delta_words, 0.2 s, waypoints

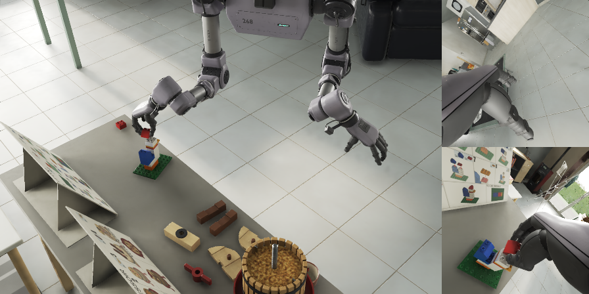R -321 1062 1342, 0 100 0, -92 0 40, 26, tips 15 26 124, 22 67 126, 5 67 125, -12 43 56, -28 40 51. L 429 1101 1221, 13 98 14, -83 3 55, 96, tips 15 12 123, 26 -105 124, 5 -106 125, -16 -106 122, -40 -102 103. Base. Camera 1212, -3 65 76, 100 5 0

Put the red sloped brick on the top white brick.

R right 3 down 8 tipaway 0 close 15t502523493i499488497m500491497r500499501l500499501 L left 1 away 1 tipaway 0 B500500500
